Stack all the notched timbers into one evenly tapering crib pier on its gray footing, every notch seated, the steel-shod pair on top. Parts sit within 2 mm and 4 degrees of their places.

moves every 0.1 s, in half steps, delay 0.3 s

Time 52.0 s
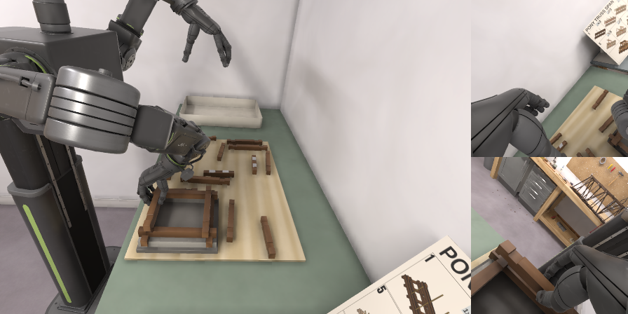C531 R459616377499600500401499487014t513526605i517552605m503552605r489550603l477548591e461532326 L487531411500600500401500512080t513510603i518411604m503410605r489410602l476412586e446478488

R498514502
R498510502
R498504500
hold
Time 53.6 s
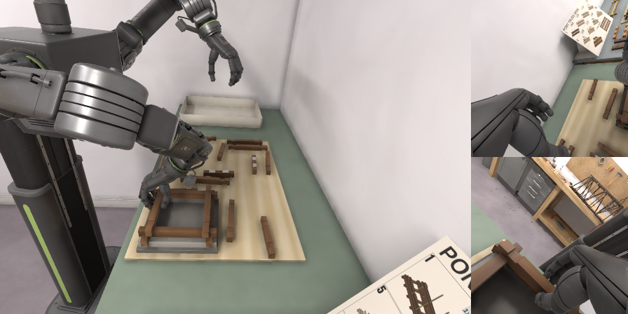C531 R460617377498600501400498491024t513521605i517558606m503557605r489557603l477555591e461531325 L499552436500600500414500551038t513486605i518435606m503435605r490435602l477431592e451503520

R523430441500582500500 L546618601502550498500t501487497i500510498m500506499l500504500
R523434439500584500500e410478423 L546620601502550498500t500499500i500502500m500502500l500500499
R524436437500584500500e408482431 L546620601502550498500t500492498i500504499m500503499l500502500
R523440439500584500500e408500435 L544622601500548498500t499506501i500496500m500499500l500501500
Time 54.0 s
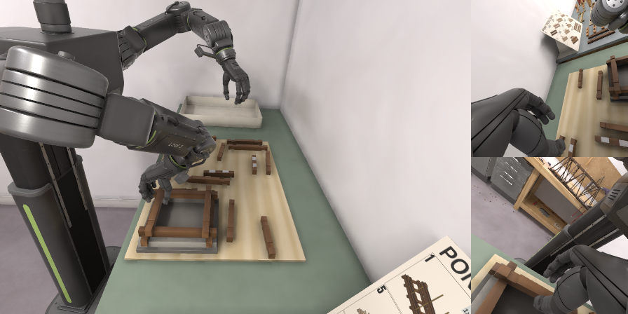C531 R463606370499600501403499526029t512519605i517560606m503560605r489560603l477561591e449525312 L507571452499600499432500573030t513482604i518440605m503439605r490439602l477436592e448523532

R523442439498584500500e403512436 L544622599500548498500i500498500
R523444439498584502500e407528443 L545624597500548498500i500497501m500499501
R523446439500584502500e409530451 L543624593500548496500
R524450437500584502500 L539622586500544496500
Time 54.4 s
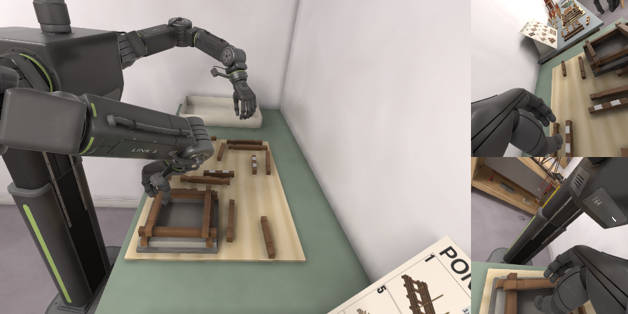C531 R467596360500600502426499567029t512519605i517560606m503560605r489560603l477562591e433524300 L515591469499600500455500589022t513477603i518443605m503441605r490440602l477438592e449533534

R523452439500584500500 L536616578500540496500
R521454439498584500500 L528602564500532498500
R521454439498584500500 L519584545502524498500
R521458439500584500500 L511552525502514498500
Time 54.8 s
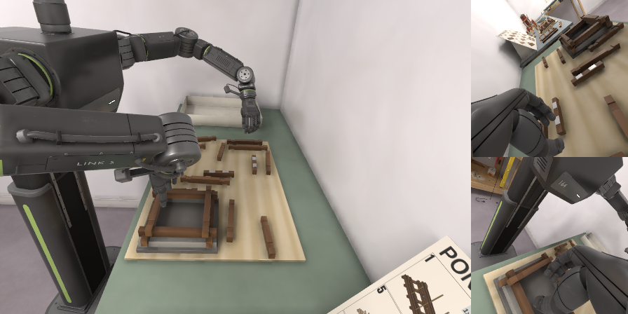C531 R472587350500600501466499594029t512519605i517560606m503560605r489560603l477562591e418529292 L522611484499600499479501598027t512480604i518441606m503441606r490440602l477439592e456543530

R523462439500584500500 L503526512
R523468441500582500500
R521476445500578500500
R517490455500564500500
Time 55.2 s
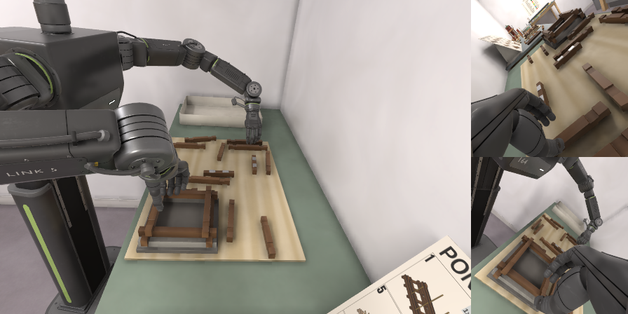C531 R476580340500600500513500599029t512519605i517560606m503560605r489560603l477562591e406533289 L525624491499600499492501600027t512480604i518441606m503441606r490440602l477439592e460550525

R514504465500550500500
R507508478500530500500
R503506490498516500500
hold
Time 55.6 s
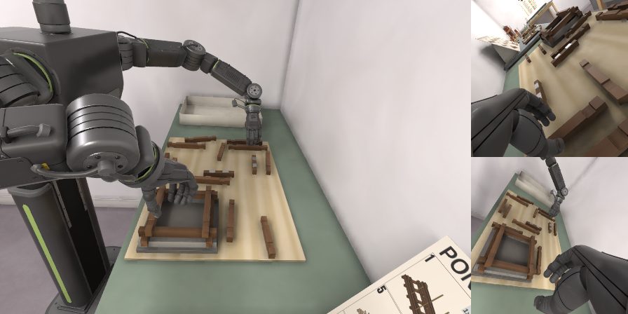C531 R480577331500600500552500586029t512519605i517560606m503560605r489560603l477562591e399537288 L525625491500600500492500600027t512480604i518441606m503441606r490440602l477439592e460550525

L498498500
hold
hold
hold
